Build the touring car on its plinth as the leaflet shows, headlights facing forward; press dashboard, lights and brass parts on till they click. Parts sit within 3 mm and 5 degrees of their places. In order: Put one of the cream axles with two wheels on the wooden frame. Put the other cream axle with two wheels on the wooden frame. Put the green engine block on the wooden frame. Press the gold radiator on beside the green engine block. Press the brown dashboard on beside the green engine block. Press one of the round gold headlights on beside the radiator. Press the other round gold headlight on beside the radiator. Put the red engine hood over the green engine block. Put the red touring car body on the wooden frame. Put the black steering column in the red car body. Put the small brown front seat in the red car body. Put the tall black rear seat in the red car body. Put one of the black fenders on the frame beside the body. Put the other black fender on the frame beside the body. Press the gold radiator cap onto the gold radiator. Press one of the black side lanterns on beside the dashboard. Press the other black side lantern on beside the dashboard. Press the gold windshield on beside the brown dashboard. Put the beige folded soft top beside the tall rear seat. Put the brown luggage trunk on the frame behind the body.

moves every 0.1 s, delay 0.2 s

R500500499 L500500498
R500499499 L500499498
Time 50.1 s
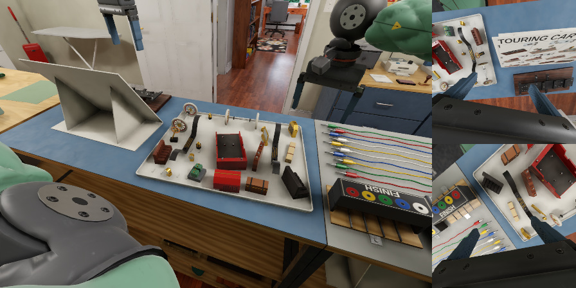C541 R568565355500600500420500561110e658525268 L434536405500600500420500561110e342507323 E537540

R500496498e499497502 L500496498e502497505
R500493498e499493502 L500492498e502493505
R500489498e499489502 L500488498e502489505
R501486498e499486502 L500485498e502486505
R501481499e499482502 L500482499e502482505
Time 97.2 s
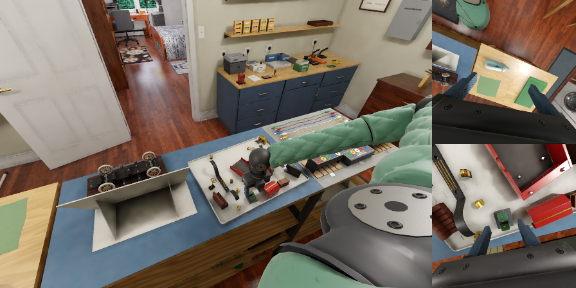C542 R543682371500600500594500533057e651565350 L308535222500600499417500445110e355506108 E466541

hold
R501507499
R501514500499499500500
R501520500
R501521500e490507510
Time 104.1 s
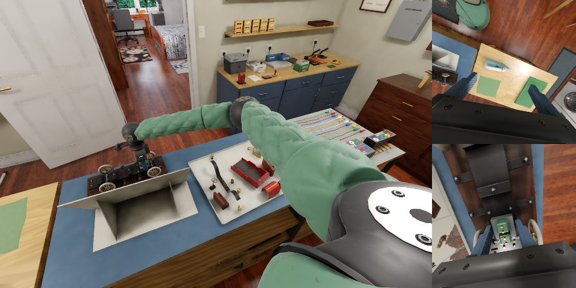C542 R411682411500600500456500590048e531589390 L309535222500600500417500445110e357506107 E466541

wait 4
R502498500
hold
hold
hold
R502486500
R503474500
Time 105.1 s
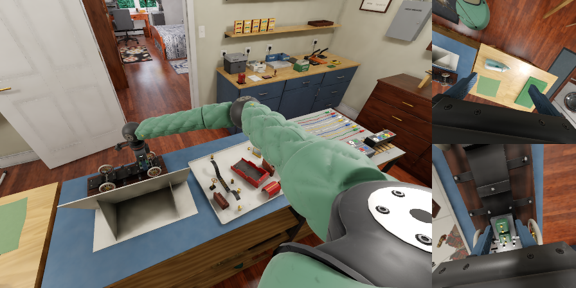C542 R411682411500600500456500590048e531589390 L310535222500600500417500445110e358506106 E466541

R507467502500501500500
R516471504500503500500
R534477512500507500500
R551487518500511500500
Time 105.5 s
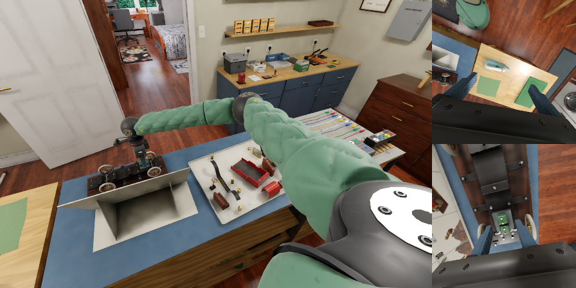C542 R412674412500600500456500590048e534585392 L310535221500600500417500445110e358506106 E466541

R563496522499514500500
R567499523499515500480
R566501523500515500500e546496499
R565501523500515500500e546494497
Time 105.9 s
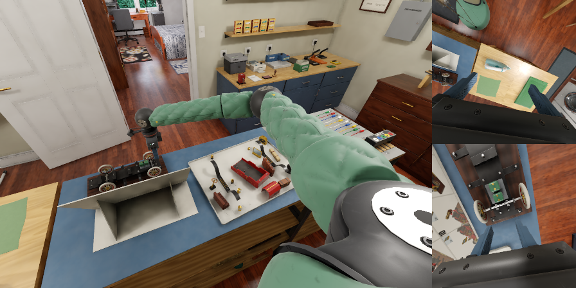C542 R431667419500600500470500595048e552581394 L310535222500600500417500445110e358506107 E466541

R566501523500514500500
R566501523500514500500
R566500524500515500500
R567501524500515500500
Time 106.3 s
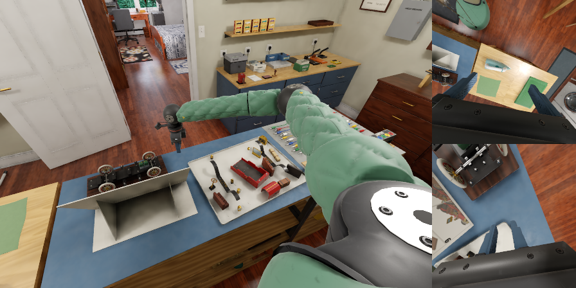C542 R457668428500600500491500600028e574578392 L309535221500600500417500445110e357506106 E466541

R566501523500514500500
R568501524500515499500e537494488
R567501524500515499500e534492488
R566501524500514500500e532495487
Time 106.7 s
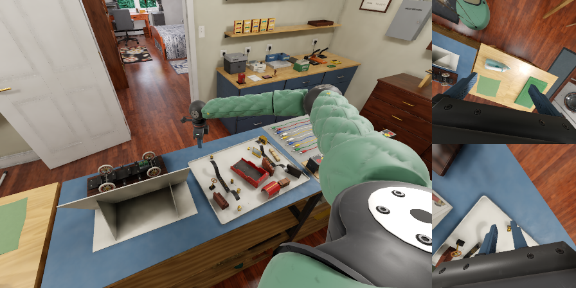C542 R485669438500600500512500599028e595577387 L309535221500600500417500445110e356506106 E466541

R565501523500514500500e529497487
R567501524500515500500e529495486
R567501523500515500500e526494487
R565501523500515500500
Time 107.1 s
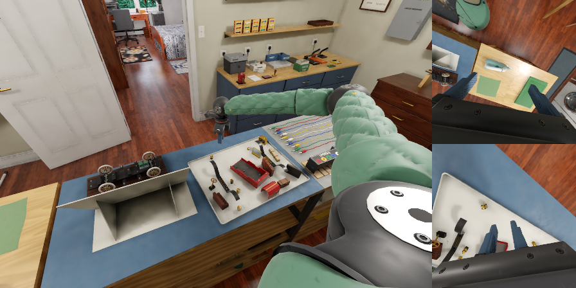C542 R512670448500600500533500594028e611573380 L308535221500600500417500445110e356506107 E466541

R565501523500515500500
R567501523500515500500
R566501523500514500500
R561501522500513500500
